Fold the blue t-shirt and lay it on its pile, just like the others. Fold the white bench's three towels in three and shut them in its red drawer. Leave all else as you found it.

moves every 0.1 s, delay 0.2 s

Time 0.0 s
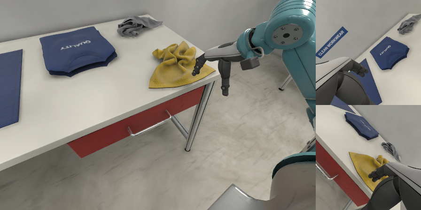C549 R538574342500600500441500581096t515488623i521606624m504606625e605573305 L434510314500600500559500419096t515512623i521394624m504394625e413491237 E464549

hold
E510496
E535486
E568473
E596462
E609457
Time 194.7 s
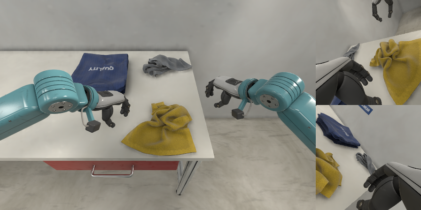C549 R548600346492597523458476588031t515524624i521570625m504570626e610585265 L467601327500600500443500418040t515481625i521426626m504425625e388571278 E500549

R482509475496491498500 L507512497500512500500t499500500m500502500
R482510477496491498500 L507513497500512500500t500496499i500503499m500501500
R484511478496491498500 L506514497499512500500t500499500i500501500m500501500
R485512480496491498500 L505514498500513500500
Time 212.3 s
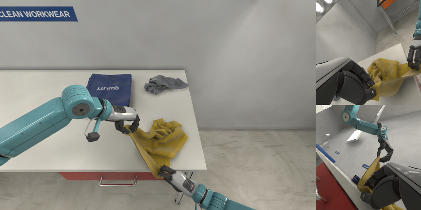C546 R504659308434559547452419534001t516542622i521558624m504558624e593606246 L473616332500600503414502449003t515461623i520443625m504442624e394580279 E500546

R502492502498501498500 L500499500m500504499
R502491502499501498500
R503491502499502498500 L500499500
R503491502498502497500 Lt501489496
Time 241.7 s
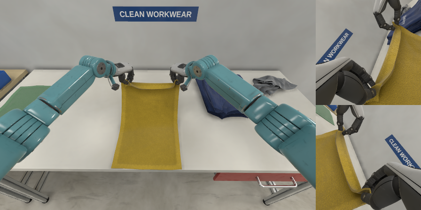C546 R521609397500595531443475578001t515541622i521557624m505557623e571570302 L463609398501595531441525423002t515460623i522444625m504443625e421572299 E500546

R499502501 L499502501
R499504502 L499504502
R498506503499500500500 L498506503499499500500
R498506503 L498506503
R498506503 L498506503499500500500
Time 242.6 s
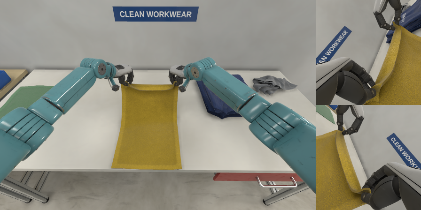C546 R520613399500596529443476579001t515541622i521557624m505557623e567570303 L462613400501596530442524422002t515461623i522444625m504443625e423572300 E500546

R498509503 L498509503499500500500
R498509503499500500500 L498511502
R497510502 L497511502499500500500
R497511501498500500500 L497511502498500500500
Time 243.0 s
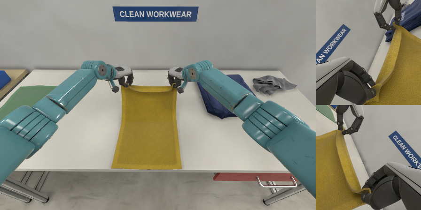C546 R519616400500596528444477579001t515541622i521557624m505557623e563569303 L462616401501596528442523422002t515461623i522444625m504443625e426571301 E500546

R498512501 L498511502
R499512501498500500500 L498511501498500500500
R498512500 L498512500
R498512499498499500500 L498512499499500501500
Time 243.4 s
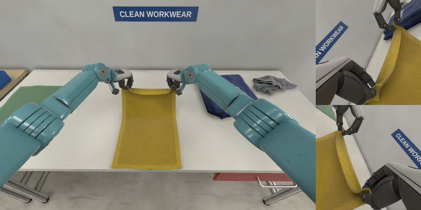C546 R518622401500597526443479580001t515541622i521557624m505557623e555567304 L460622402501597526442521422002t515461623i522444625m504443625e431570303 E500546

R499512497498498499500 L498513496499501501500
R499511493499498499500 L499512493498502501500
R500511489499498499500 L498511489498503501500
R502512485499498499500e531520494 L500510485499503501500
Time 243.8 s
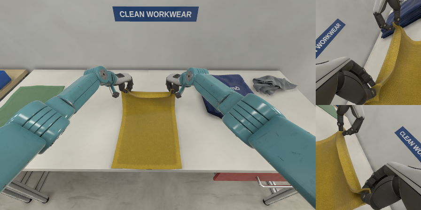C546 R517627400500597523442481579001t515541622i521557624m505557623e551567304 L460627400500597524441519422002t515461623i522444625m504443625e433570302 E500546

R501511482499497499500e531517493 L500511482499503500500
R500512479498497500500 L499511481499503500500
R501511480498497500500 L500510481499503500500
R501512482 L500511482499502501500
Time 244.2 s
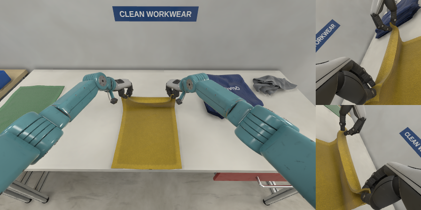C546 R517631394501597522439483577001t515541622i521557624m505557623e561573302 L460631395500598522437517424002t515461623i522444625m504443625e427576299 E500546

R501512484500498500500 L499512484
R500511486 L499512486499501500500e488507491
R500511487499499500500 L500512486
R500512487 L499512487500501500500
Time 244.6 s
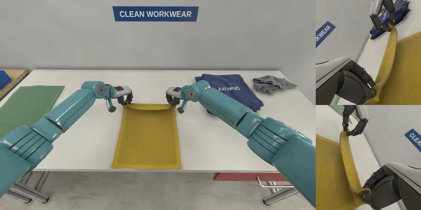C546 R518636386500598521436484575001t515541622i521557624m505557623e570580297 L459636387500598521435516426002t515461623i522444625m504443625e419582293 E500546

R501511487500499499500 L500512487
R501511488 L499511488500501500500
R500510489 L499510489
R500511489 L499510490
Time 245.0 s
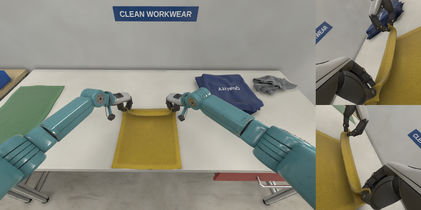C546 R518641380501598521435485575001t515541622i521557624m505557623e573583294 L459641381500598521434516426002t515461623i522444625m504443625e415586289 E500546

R500509490500499500500 L500509490
R501509491 L500509491500501500500
R501508492 L500508492
R500508493 L499508492
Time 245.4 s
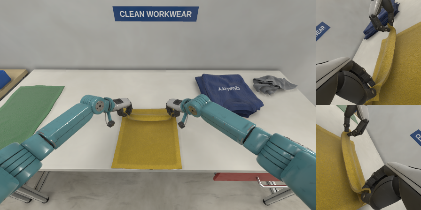C546 R518645376501598521435484574001t515541622i521557624m505557623e575586291 L459645377500598521434516427002t515461623i522444625m504443625e414588286 E500546

R500507493 L499507493
R500506494 L499506494
R501506494 L500506494
R500505495500499500500 L500505495
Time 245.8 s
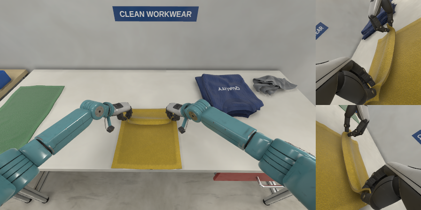C546 R518648373500598521435484574001t515541622i521557624m505557623e576588290 L459648374501598521433516427002t515461623i522444625m504443625e413590284 E500546

R500504495 L500504496500501501500
R500504496 L499504496
R501504496 L500504496
R501504496 L500504496
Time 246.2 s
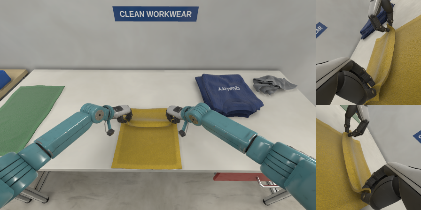C546 R518650370500598521434484573001t515541622i521557624m505557623e577589288 L459650371500598521432515428002t515461623i522444625m504443625e412591282 E500546

R500504497 L500504497
L499502498
hold
hold
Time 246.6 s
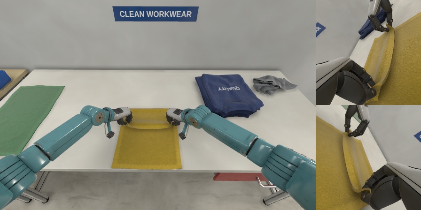C546 R518652369500598521434484573001t515541622i521557624m505557623e577590287 L459652370500598521432515428002t515461623i522444625m504443625e412592281 E500546

L500500500
R501500499
R501501497499500500500 L500501498499500500500
R501503496498500500500 L499503496498500500500
R501504495497500500500 L499504494498500500500
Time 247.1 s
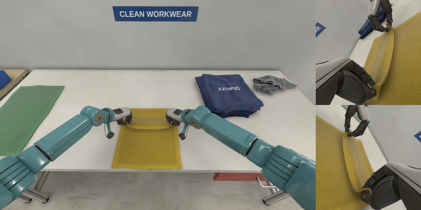C546 R518652369500598521434485573001t515541622i521557624m505557623e577590287 L459652370500598521432515428002t515461623i522444625m504443625e411592281 E500546

R501504495 L499504494498500500500
hold
hold
R500500499
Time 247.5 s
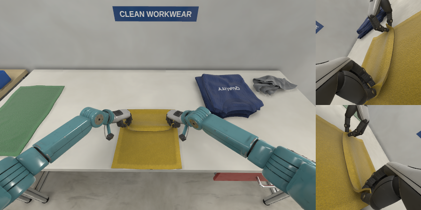C546 R518654367500598518434487574001t515541622i521557624m505557623e577591286 L459653367500598518432513428002t515461623i522444625m504443625e411592280 E500546

hold
R501500500
R501500500499500500500i500493498 Li499509497
R502500499t501508497 L498500499499500500500t501492498i499506498m501503499
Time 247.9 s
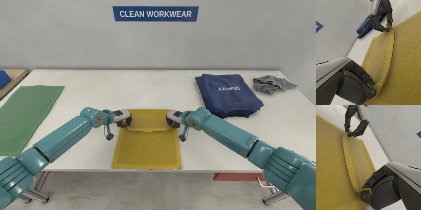C546 R518654366500598518434487574001t515541622i521557624m505557623e578591286 L459653367500598518432513428002t515461623i522444625m504443625e411592280 E500546

R502500498499500500500 L497500498498500500500t501500500i499500499m500499500
R503500498498500500500t501504499i499496499m499500500 L497499498t500508501i499494500m500495500
R504499498t500496501i499502500m499503501 L497499497498500500500t500506501i500496500m500497500
R504499497498500500500t500487502i500509501m500509502 L496500497t500512501i500491500m500492500
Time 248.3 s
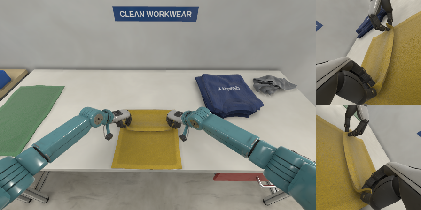C546 R519654366500599516434488574001t516541622i522557624m505557623e578590286 L458653367500599516432512427006t515462623i521442625m504441625e410592280 E500546

R503499496498500500500t500490502i500506501m500505502 L497499497498500500500t500505501i500497501m500497501
R503499496498500500500t500488501i500509501m500507501 L496499496498500500500t500507500i500494500m500494500
R504499495t500496500i500502500m500502500 L495499495t500502500i500498500m500498500
R506500495498500500500t500494500i500506500m500506500 L494500494498500500500t500505500i500495500m500495500
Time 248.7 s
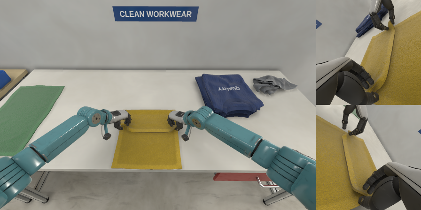C546 R520653364500599513434490574019t515530624i521564625m504564626e580590286 L456653365500599513432510427022t515472625i521435626m504435625e409592280 E500546

R506499494t500498500i500501500m500502500 L494499494498500500500t500501500i500498500m500498500
R506499494498500500500t500494500i500506500m500506500 L494499494498500500500t500505500i500495500m500495500
R507499492498500500500t500498500i500502500m500502500 L493499493498500500500t500502500i500498500m500498500
R507498492498500500500t500495500i500505500m500505500 L493498492498500500500t500505500i500496500m500496500
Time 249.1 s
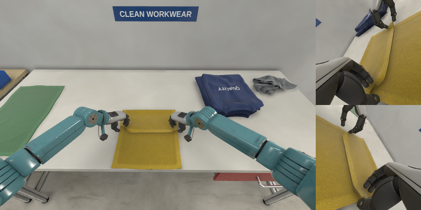C546 R522653362500599511434491575027t515526624i521568625m504568625e582590285 L454653363500599511432508427029t515475624i521431625m504431625e407591278 E500546

R507498491498500500500t500498500i500502500m500502500 L493498492498500500500t500502500i500499500m500498500
R507496490498501500500t500496500i500503500m500503500 L492497491498499500500t500504500i500497500m500497500
R507495489i500502500 L491496489t500502500
R507495489499501500500t500497500i500502500m500502500 L492494488499499500500t500503500i500498500m500498500
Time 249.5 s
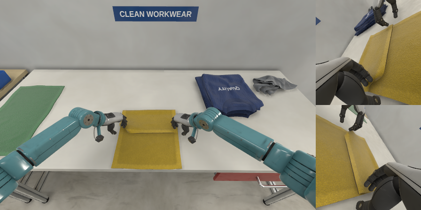C546 R526652358500600508434494575037t515521624i521573625m504573625e588590282 L451652359500600508433506426037t515479624i521427625m504427625e402591276 E500546

R507495488498501500500i500502500m500502500 L493494488499499500500i500498500m500498500
R506494488498501500500t500498500i500502500 L494494488498498500500t500502500m500498500
R504493487499502500500 L496494487
R502494486499502500500 L498494487499498500500
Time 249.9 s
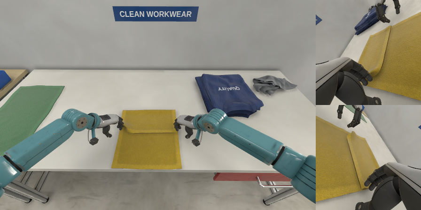C546 R529649353500600506436495576042t515518624i521575625m504575626e593590279 L448649354500600506434505425042t515481624i521425625m504425625e397590271 E500546

R502495486498503500500 L500495486499497499500
R501495487498503500500 L501495487498497499500
R500496486499503500500 L501496486498497500500
R500496486499503500500 L501495487499497500500
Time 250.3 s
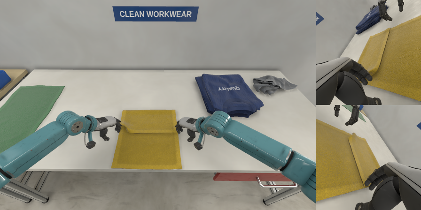C546 R530647348500600504438497579043t515518624i521576625m504576626e595590277 L447647349501600505437504423043t515482624i521424625m504424625e394590268 E500546

R500496486499503500500 L502496486499497500500
R499496487499503500500 L502496487499497500500
R499496488499503500500e505500495 L502497487499497500500
R498496488499503500500e504500496 L502496488499497500500
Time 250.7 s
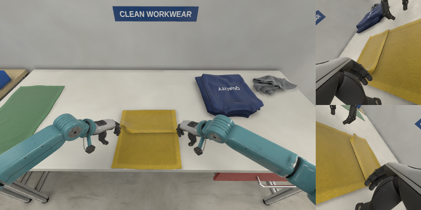C546 R530645342501600503442498581043t515518624i521576625m504576626e598591273 L448645343500600503440503420043t515482624i521424625m504424625e392590264 E500546

R497497488499503500500e503501495 L502497488499497500500
R498497489 L501497489
R498497490499502500500 L501498490499498500500
R497498491499502500500 L502498491499498500500
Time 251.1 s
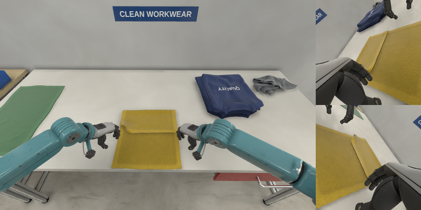C546 R529644336500600502446499584043t515518624i521576625m504576626e599592271 L448644338500600502444502417043t515482624i521424625m504424625e390590261 E500546

R497499491499502500500 L503498491499498500500
R497498492500502500500 L502498491
R497498493500502500500 L502498493500498500500
R497499494 L502499494
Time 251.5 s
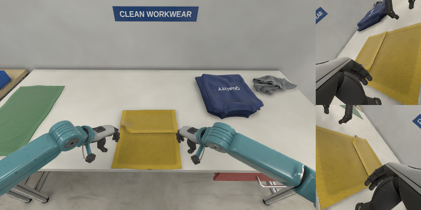C546 R528643332501600501448500585043t515518624i521576625m504576626e600593269 L449643333500600501446501416043t515482624i521424625m504424625e389591258 E500546

R498499494499501500500 L502499494499499500500
R498499494 L501499495499499500500
R497499495500501500500 L501499495
R497499496500501500500 L501499495500499500500
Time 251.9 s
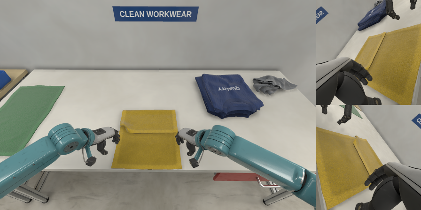C546 R526642329500600500450500586043t515518624i521576625m504576626e599594268 L450642331500600500448500415043t515482624i521424625m504424625e388591257 E500546

R498499496 L501499496
hold
hold
hold
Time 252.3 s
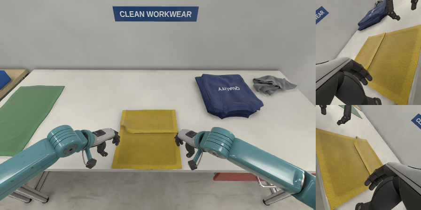C546 R526642328500600500451500587043t515518624i521576625m504576626e599594267 L451642329500600500449500414043t515482624i521424625m504424625e388591256 E500546

hold
E500502
E500514
E500533
E500544
E500536
hold
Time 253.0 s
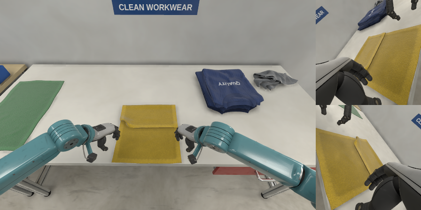C551 R526641329500600500451500587043t515518624i521576625m504576626e599593268 L450641330500600500449500414043t515482624i521424625m504424625e388590257 E500550

hold
hold
hold
hold
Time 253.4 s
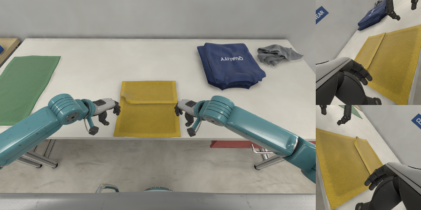C556 R526639330500600500451500587043t515518624i521576625m504576626e599591270 L450639331500600500449500414043t515482624i521424625m504424625e388588258 E500556

hold
L496500500
L492500500
L493500500
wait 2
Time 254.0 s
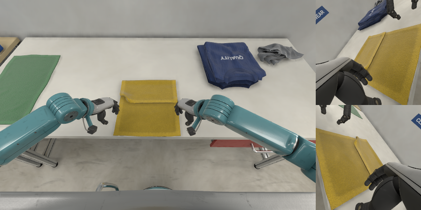C556 R526639330500600500451500587043t515518624i521576625m504576626e599591270 L449639331500600500449500414043t515482624i521424625m504424625e387587257 E500556

hold
hold
L500500505
L500500511500501500500
L499500516500502500500
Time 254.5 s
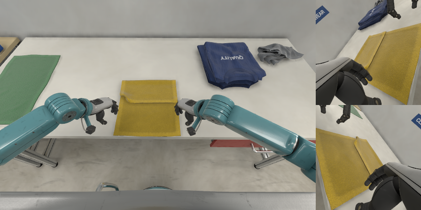C556 R526639330500600500451500587043t515518624i521576625m504576626e599591270 L448639331500600500449500414043t515482624i521424625m504424625e387587257 E500556

L499501520500503500500
L498501524500503500500
L499502527500504500500
L499503529500505500500
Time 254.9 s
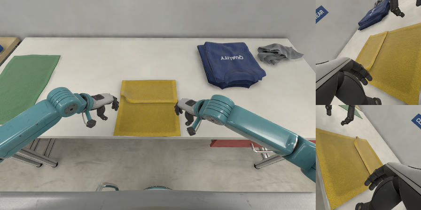C556 R526639330500600500451500587043t515518624i521576625m504576626e599591270 L448639338500600500447500415043t515482624i521424625m504424625e389587262 E500556

L499505531500505500500
L499506530500506500500
L501507527501506500500
L501508524501506500500
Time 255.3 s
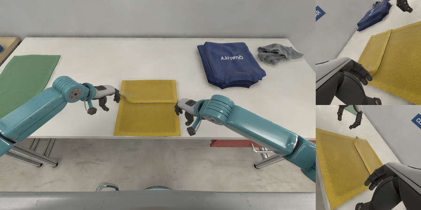C556 R526639330500600500451500587043t515518624i521576625m504576626e599591270 L447641351500600500440500420043t515482624i521424625m504424625e396586273 E500556

L501509520500505500500
L502510515500504500500
L503511510501503500500
L504512507
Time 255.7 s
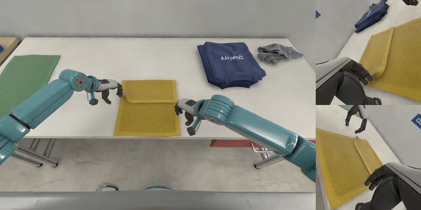C556 R526639330500600500451500587043t515518624i521576625m504576626e599591270 L448644360500600500434500425043t515482624i521424625m504424625e401586279 E500556

L504513506500500500500
L504512504
L504510502
L504506503
